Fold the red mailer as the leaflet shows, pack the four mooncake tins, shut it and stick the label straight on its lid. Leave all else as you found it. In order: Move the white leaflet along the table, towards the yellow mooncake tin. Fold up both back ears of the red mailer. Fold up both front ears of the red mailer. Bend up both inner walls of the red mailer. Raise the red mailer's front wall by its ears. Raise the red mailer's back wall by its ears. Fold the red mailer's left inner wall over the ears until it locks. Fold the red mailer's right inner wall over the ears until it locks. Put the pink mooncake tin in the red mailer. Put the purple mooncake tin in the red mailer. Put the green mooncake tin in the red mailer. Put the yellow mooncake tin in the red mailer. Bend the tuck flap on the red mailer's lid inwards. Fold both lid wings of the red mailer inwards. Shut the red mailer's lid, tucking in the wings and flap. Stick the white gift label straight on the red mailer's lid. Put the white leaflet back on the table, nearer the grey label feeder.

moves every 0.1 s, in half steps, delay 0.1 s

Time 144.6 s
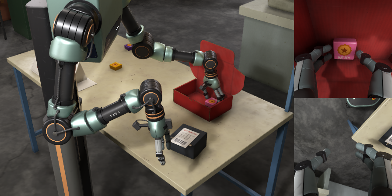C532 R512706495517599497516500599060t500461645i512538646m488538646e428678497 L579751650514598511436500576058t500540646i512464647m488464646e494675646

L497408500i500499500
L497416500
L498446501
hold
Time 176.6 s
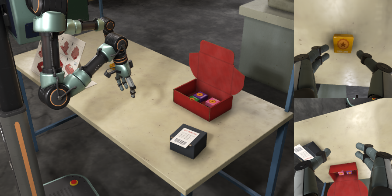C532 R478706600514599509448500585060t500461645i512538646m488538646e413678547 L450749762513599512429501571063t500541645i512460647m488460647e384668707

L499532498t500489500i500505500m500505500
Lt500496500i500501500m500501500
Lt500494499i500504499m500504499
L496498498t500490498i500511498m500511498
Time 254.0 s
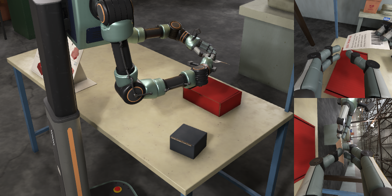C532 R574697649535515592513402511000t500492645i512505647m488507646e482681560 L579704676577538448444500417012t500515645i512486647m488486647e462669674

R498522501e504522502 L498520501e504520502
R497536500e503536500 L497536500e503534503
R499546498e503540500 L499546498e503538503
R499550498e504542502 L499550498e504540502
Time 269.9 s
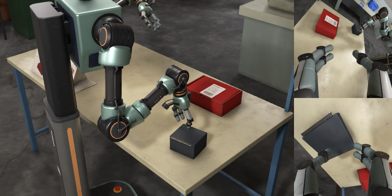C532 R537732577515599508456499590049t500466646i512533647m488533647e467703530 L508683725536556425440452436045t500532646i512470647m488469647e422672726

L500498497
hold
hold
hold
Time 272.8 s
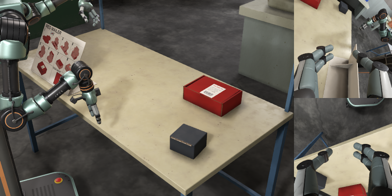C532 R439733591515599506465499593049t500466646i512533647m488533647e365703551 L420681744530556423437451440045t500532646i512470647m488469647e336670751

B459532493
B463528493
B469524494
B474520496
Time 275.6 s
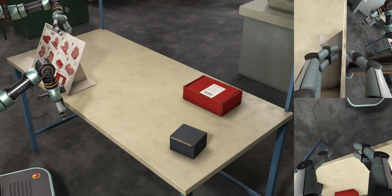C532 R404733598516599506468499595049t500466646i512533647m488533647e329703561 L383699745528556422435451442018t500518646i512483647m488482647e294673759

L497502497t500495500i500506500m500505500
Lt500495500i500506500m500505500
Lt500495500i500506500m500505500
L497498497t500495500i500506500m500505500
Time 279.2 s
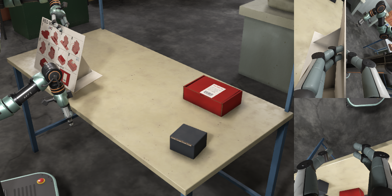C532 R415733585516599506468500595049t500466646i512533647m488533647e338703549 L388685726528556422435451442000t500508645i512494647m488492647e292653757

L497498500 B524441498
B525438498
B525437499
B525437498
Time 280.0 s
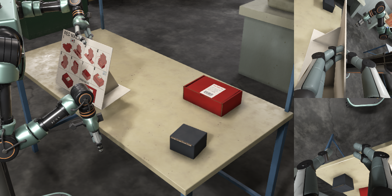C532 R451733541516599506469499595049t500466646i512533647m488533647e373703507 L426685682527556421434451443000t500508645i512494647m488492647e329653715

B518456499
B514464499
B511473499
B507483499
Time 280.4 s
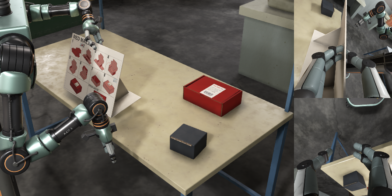C532 R464733525516599506469499595049t500466646i512533647m488533647e387703491 L439685666526556421434451443000t500508645i512494647m488492647e343653699

Lm500518491 B504492500
hold
hold
hold
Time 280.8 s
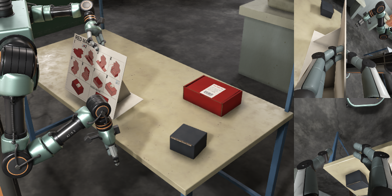C532 R466733523516599506469499595049t500466646i512533647m488533647e390703487 L441685664526556421434451443000t500508645i512494647m488492647e347653695

hold
hold
L499512493
L498530494
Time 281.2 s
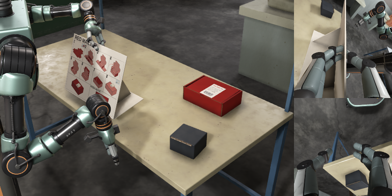C532 R466733523516599506469499595049t500466646i512533647m488533647e390703487 L441685665526556421434451443000t500508645i512494647m488492647e347653695

L499538498
L501536502
L508532506
L516526513
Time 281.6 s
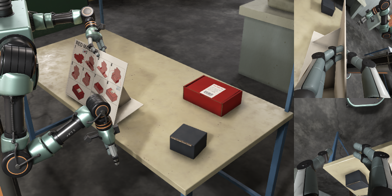C532 R466732523516599506469500595049t500466646i512533647m488533647e390703487 L441694665526556421434451443000t500508645i512494647m488492647e348661692

L521520516
L523518518
L513512510
hold
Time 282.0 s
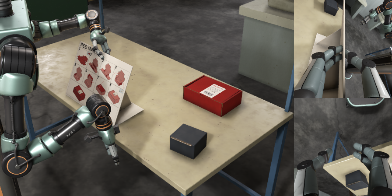C532 R466733523516599506469500595049t500466646i512533647m488533647e390703487 L446699669526555421434451443000t500508645i512493647m488493646e356672687

hold
hold
L496498498503502500500t500485492i500512494m500512494
Lt500495497i500504498m500504498
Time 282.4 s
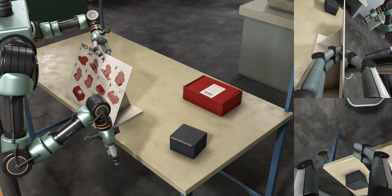C532 R466732523516599506469499595049t500466646i512533647m488533647e390703487 L446699669526556421434451443000t500508645i512493647m488493646e356673687

Lt500501500i500499500m500499500
L497496500t500502500i500498500m500498500
L500490503t500503500i500497500m500497500
L504482505t500504500i500497500m500497500
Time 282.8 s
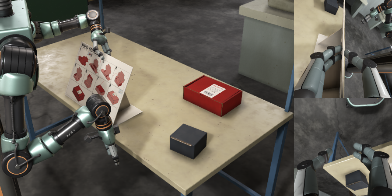C532 R466733523516599506469499595049t500466646i512533647m488533647e390703487 L446699669525556422434451443002t500510645i512490647m488490647e357673687

L511470509t500512500i500488499m500488499
L516460513t500519500i500480498m500479499
L521450516502500499500t500522500i500472497m500474498
L524442519i500482499m500482500
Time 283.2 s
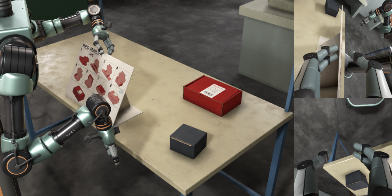C532 R466733523516599506469500595049t500466646i512533647m488533647e390703487 L449692672526557422434451443032t500524646i512476646m488475646e360672687

L525440521i500493501m500493501
L528438521
L528440521
L523446518m500501500
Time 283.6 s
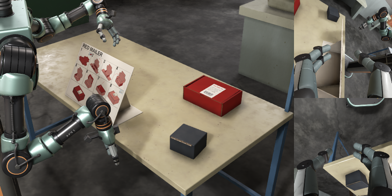C532 R466733523516599506469500595049t500466646i512533647m488533647e390703487 L455680677526557422434452443055t500536646i512463647m488463647e371670688

L513464510i500501500
hold
hold
hold
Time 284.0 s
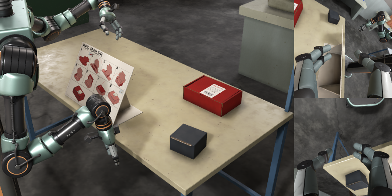C532 R466733523516599506469499595049t500466646i512533647m488533647e390703487 L458674679526557422434452443055t500536645i512464647m488464647e378668688

hold
hold
L499498498
hold
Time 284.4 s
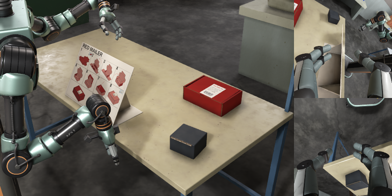C532 R466733523516599506469499595049t500466646i512533647m488533647e390703487 L458674679526557422434452443055t500536645i512464647m488464647e378668688

L499498498
hold
hold
hold
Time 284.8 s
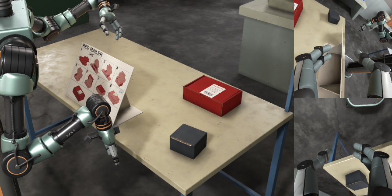C532 R466733523516599506469499595049t500466646i512533647m488533647e390703487 L458674679526557422433452443055t500536645i512464647m488464647e378668688

done
